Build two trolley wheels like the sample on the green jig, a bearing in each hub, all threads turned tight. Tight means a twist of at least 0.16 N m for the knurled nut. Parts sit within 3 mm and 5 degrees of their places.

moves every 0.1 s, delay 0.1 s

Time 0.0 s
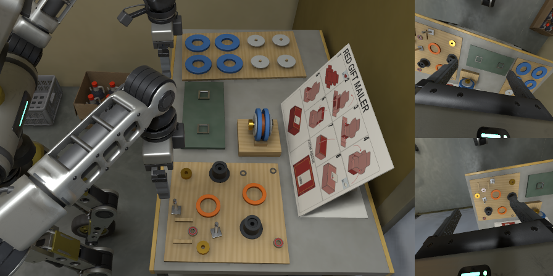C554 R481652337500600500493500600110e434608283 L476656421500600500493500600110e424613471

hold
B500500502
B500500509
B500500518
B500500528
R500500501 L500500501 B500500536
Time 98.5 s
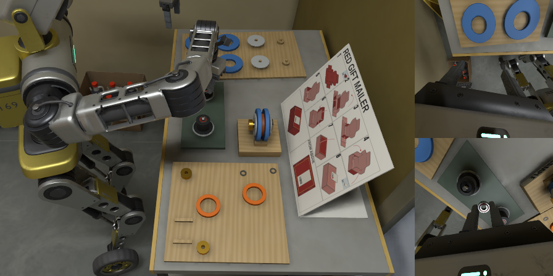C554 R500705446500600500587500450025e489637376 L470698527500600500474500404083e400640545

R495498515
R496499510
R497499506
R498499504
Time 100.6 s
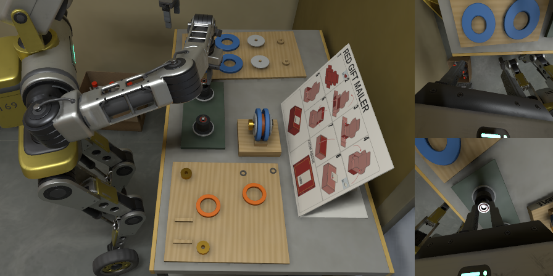C554 R499710457500600500596500472025e487640388 L470698526501600500474500404083e400640545

hold
hold
R500496500
R500492500
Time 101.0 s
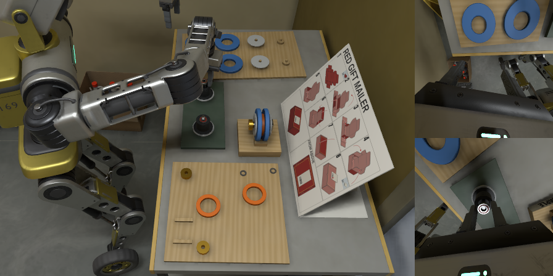C554 R499711457500600500596500472032e487641388 L470698526500600500474500404083e400640545

R500490500
R500491500
hold
R500498500
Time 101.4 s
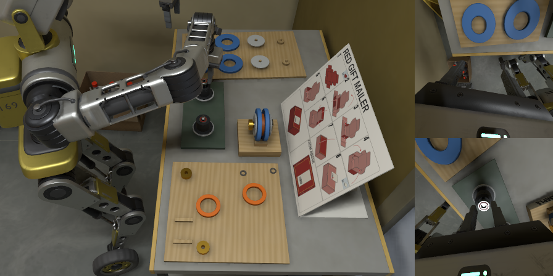C554 R499708457500600500596500472032e487639387 L470698526500600500474500404083e400640545

R500500500500500500482
hold
hold
hold
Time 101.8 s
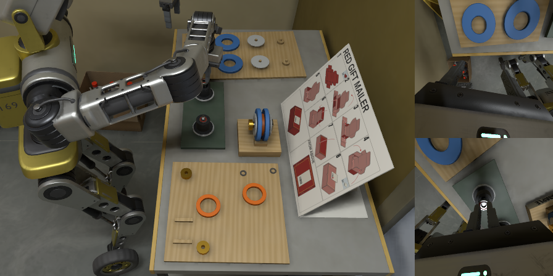C554 R499707457500600500596500472014e487639387 L470698526500600500474500404083e400640545

R500500500500499500500
R500502500500495500500
R500504500500491500500
R500506500500486500500
R500507500500483500500
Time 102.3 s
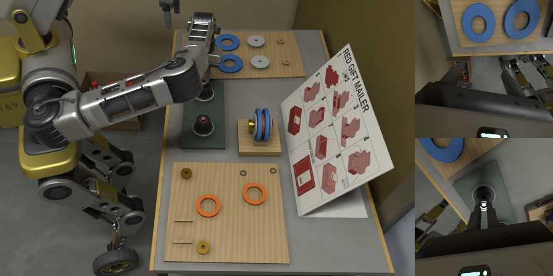C554 R499708457500600500598500479014e487640387 L470698526500600500474500404083e400640545

R500510500500481500500
R500513500499481501500
R500516500499481501500
R500517500499481501500
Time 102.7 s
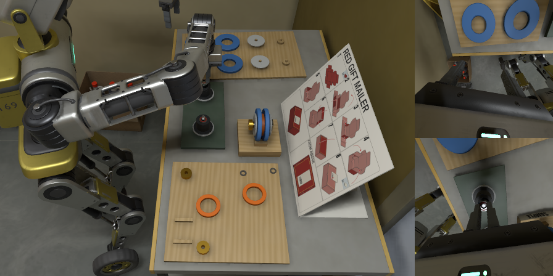C554 R499709457500600500600500505014e487641387 L470698526501600500474500404083e400640545

R500517500500480500500
R500517500500480500500
R500517500500481501500
R500517500499482501500
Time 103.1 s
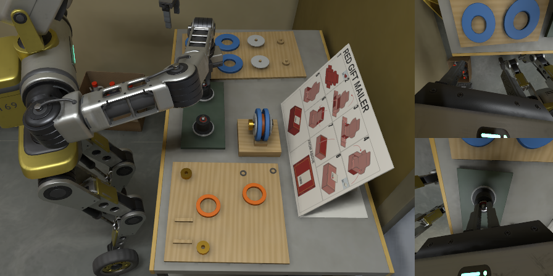C554 R499713457501600500594499533014e488644387 L470698526501600500474500404083e400640545

R499516500499484500500
R499516500500490500500
R500517499500512501500
R500517499500534501500
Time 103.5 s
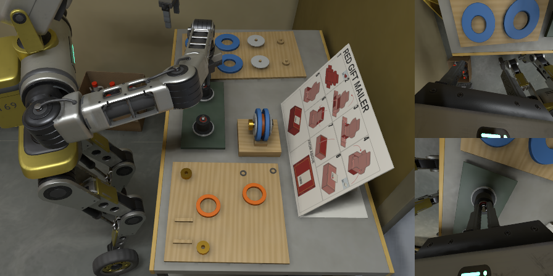C554 R499714457501600500586499552014e488645388 L469698526501600500474500404083e400640545

R500517499499545501500
R499517500499545501500
R500517500499529500500
R500517500500512500500
